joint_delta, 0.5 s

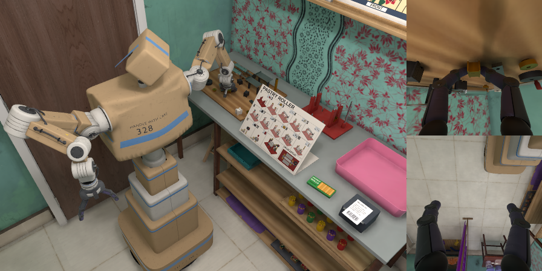R joints -14 134 16 133 -56 27 64, 273 -383 229, 0 0 -100, 0 100 0, 126, tips 0 -74 146, 0 74 147. L joints 68 131 -141 103 -24 -33 95, -206 692 24, -37 46 -81, -78 -63 0, 18, tips 0 17 146, 0 -17 146. Torso joints 505. Base. Camera 1136 -502 1345, -58 42 -69, 60 80 -2

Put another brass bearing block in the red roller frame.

R502501501499499503500500 L354565630575503576478484t500485494i500523490 T499 B500500500
